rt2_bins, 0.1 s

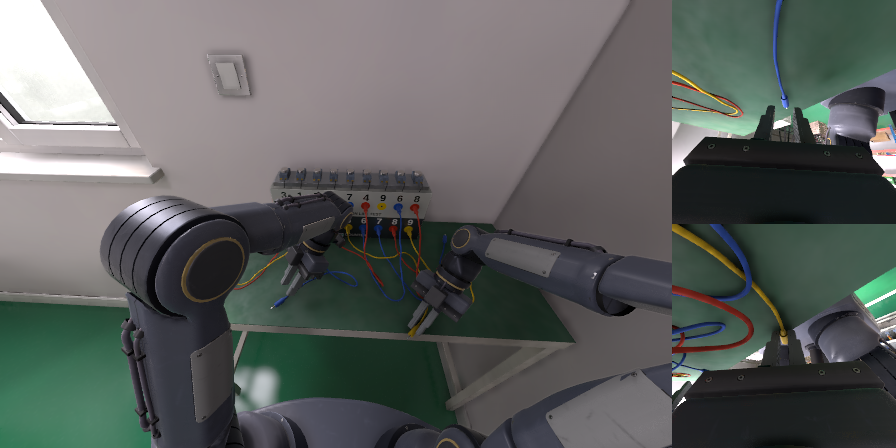R 300 -167 816, -40 41 -82, -72 -70 0, 10. L 365 142 852, -34 47 -81, -81 -58 0, 26. Base. Camera 56 5 1334, 75 5 -66, 6 -100 0

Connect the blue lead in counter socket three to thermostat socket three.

0 128 128 128 128 128 128 254 127 129 127 128 128 128 196 128 128 128
